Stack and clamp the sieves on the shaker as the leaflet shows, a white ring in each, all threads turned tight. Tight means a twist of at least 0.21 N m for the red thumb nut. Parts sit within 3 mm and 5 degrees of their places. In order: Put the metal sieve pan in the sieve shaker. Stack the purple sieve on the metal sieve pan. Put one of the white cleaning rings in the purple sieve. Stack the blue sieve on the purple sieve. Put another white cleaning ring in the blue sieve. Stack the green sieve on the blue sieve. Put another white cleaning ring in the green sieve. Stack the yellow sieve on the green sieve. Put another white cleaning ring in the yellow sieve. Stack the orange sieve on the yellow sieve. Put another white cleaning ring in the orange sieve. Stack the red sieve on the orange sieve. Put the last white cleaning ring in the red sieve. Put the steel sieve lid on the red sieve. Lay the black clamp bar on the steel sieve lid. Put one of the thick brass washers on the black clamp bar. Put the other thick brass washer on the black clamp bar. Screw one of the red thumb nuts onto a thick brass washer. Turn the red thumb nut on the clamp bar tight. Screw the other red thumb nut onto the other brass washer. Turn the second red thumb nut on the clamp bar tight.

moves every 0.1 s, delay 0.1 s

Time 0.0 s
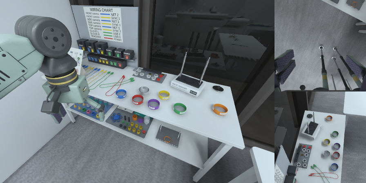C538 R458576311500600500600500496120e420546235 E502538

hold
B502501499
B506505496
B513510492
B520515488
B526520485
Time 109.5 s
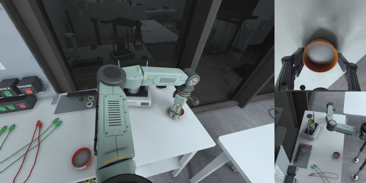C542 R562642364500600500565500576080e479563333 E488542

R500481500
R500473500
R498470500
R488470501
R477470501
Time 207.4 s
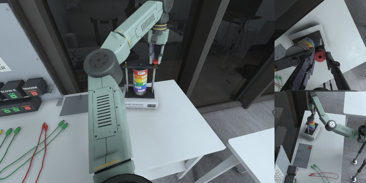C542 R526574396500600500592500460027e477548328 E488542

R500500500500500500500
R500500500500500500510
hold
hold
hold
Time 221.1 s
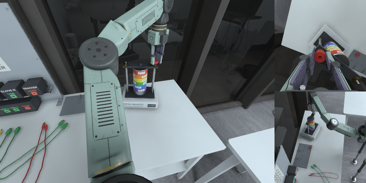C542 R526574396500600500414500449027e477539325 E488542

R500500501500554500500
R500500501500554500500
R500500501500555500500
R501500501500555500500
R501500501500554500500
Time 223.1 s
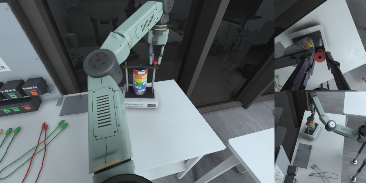C542 R527574396500600500593500463027e477548329 E488542

hold
R500500500500500500510
hold
hold
hold
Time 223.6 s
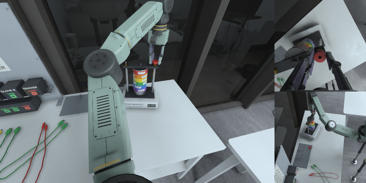C542 R527574396500600500591500459035e477548329 E488542

R500500500500496500500
R500500500500478500500
R500500500500459500500
R500500500500451500500
R500500500500449500500
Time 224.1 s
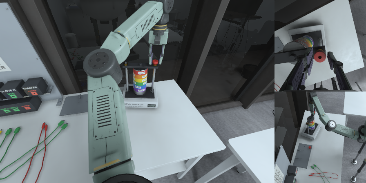C542 R527574396500600501599500489038e477548328 E488542

R500500500500449500500
R499500500500448500500
R499500500500449500500
R500500501500449499500
R500499501500449499500
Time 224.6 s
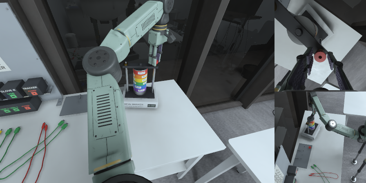C542 R526574396499600500564500576038e477546328 E488542

R500500500500448500500
R500500499500449500500
R500500500500450500500
R499500500500450500500
R500500500500449500500e500499500
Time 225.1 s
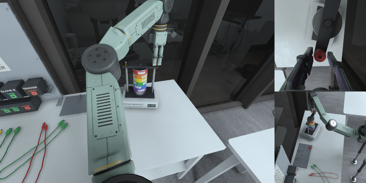C542 R526574396500600500472500596038e477544327 E488542

R500500500500449500500
R500500500500450500500
R499500500500449500500
R499500499500449500500
R500500500500449500500
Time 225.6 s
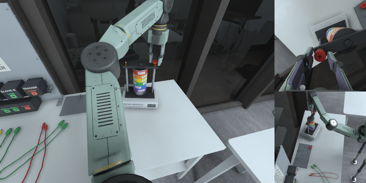C542 R526574396500600500405500531038e477542326 E488542

R501499500500449500500
R501500500500450500500
R500500499500449500500
R500500499500450500500
R500499500500450500500
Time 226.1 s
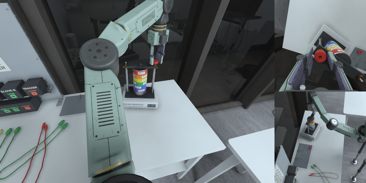C542 R526575396500600500421500438038e477539325 E488542

R500500500500449500500
R500500500500448500500
R500500500500450500500
R500500500500451500500
R500500500500457500500
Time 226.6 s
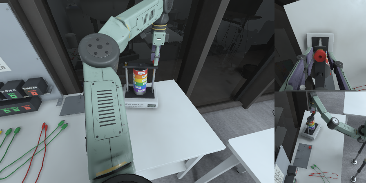C542 R526574396500600500506500400038e478536323 E488542

R501500500500466500500
R501500500500477500500
R500500500500486500500
R499500500500493500500
hold
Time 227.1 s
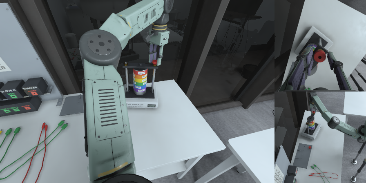C542 R527574396500600500560500420038e479534322 E488542

hold
R500500500500500500483
hold
hold
hold
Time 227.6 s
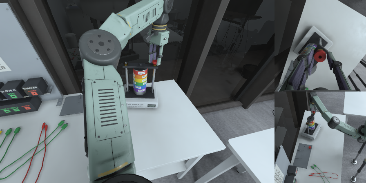C542 R526574396500600500562500421032e479534322 E488542

hold
hold
R500500500500504500500
R500500500500522500500
R500500500500541500500
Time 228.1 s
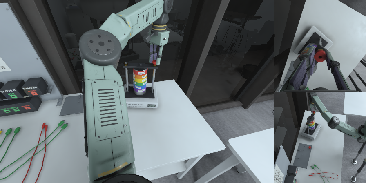C542 R526575396500600500560500420027e479534322 E488542

R500500500500550500500
R500500500500551500500
R500500500500552500500
R500500500500551500500
R500500500500552500500
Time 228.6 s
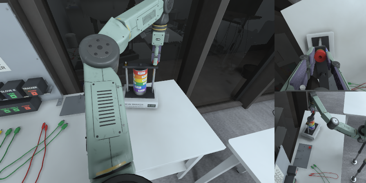C542 R526575396500600500475500403027e478537323 E488542

R500500500500551500500
R500500500500552500500
R500500500500552500500
R500500500499551500500
R500500500499552500500
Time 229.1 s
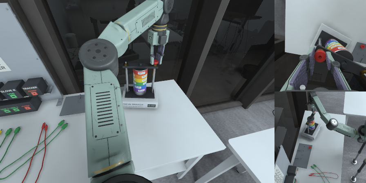C542 R526575396500600500406500467027e477540325 E488542

R500500500500552500500
R500500500500552500500
R500500500500552500500
R500500500500551500500
R500500500500550500500
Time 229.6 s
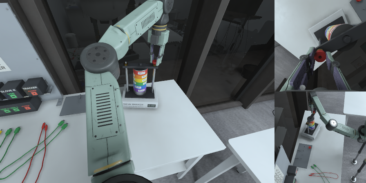C542 R526575396500600500421500561027e477543326 E488542

R500500500500551500500
R500500500500551500500
R500500500500552500500
R500500500500551500500
R500500500500550500500
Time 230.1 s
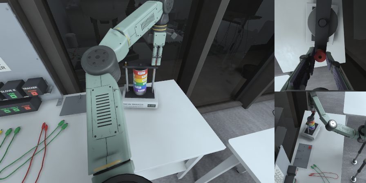C542 R526575396500600500507500600027e477545327 E488542

R500500500500543500500
R500500500500535500500
R500500500500530501500
R500500500500528501500
R500500500500525500500
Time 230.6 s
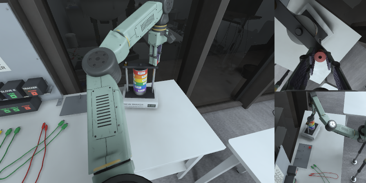C542 R526575396500600500574500568027e477547328 E488542

R500499500500520500490
R500499500500512500500
hold
R500499500
hold
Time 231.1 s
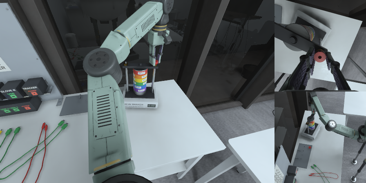C542 R526575396500600500590500544027e477547328 E488542

hold
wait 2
R500499500500507500500
R500499500500513500500
R500499500500510500500
hold
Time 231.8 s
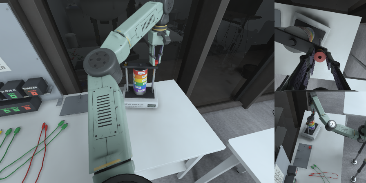C542 R527575396500600500594500534027e477547328 E488542

hold
R500499500500501500513
hold
hold
R500500500
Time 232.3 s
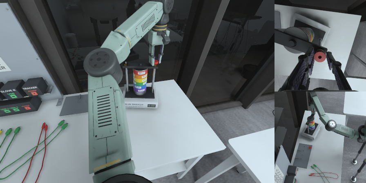C542 R526575396500600500594500533036e477547328 E488542

hold
hold
R500491500
R499483499
R497481498501499500500
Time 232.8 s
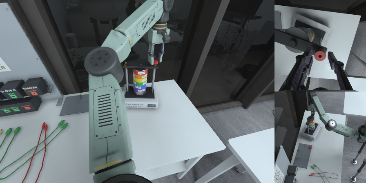C542 R526572396500600500595500533040e478547328 E488542

R492486495501497500500
R479495489500494500500
R467503482499491500500
R459509478500488500500
R455514477500486500500e447501475
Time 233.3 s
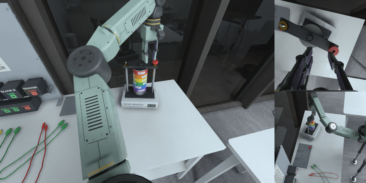C542 R515569390500600501590500543040e469544324 E488542

R454519477499484499500e450501472
R454523479499483499500
R455528484499482500500
R456532488499481500500
R459535492499482500500
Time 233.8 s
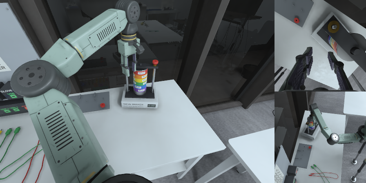C542 R491581379500600501572500569040e443547310 E488542

R461538495499482500500
R464539498500482500500
R465540499500482500500
R464541500500483500500
R465541500500484500500
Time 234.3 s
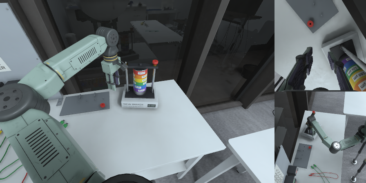C542 R470603377500600500544500590040e429558300 E488542

R465541500500484500500
R466540500500485500500
R469535499500487500500
R474529499500490500500
R482520500500494501500
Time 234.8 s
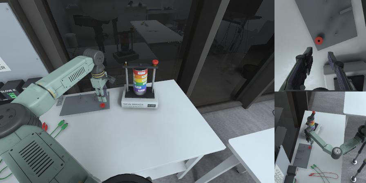C542 R451624377500600500518500598040e421568293 E488542

R489513500500497501500
R494507500501498500500
R497503500
R499501500
hold
